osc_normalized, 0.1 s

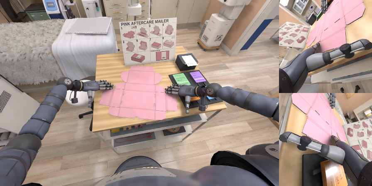R 490 -339 857, 23 -9 -97, 54 84 5, 96, tips 122 2 32, 26 148 91, 2 156 99, -18 145 97, -38 124 85. L 604 206 852, 19 -6 -98, -25 96 -10, 96, tips 122 -1 31, 25 -146 94, 3 -156 99, -17 -145 97, -39 -125 82. Base. Head -8 54. Camera 121 -11 1481, 58 -8 -81, -14 -99 0

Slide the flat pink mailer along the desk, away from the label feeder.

[-0.009, 0.030, -0.001, 0.005, -0.004, 0.027, -1.00, 0.000, 0.000, 0.000, 0.004, -0.030, 0.033, 0.013, -0.024, 0.020, 0.000, 0.000, 0.000, 0.000, 0.000, 0.000, -0.060, 0.021, -0.001, -0.012, -0.001, 0.030, -1.00, 0.000, 0.000, 0.000, 0.006, 0.004, -0.001, 0.006, 0.018, 0.019, 0.000, 0.000, 0.000, 0.000, 0.000, 0.000, 0.000, 0.000, 0.000, 0.000, 0.000]
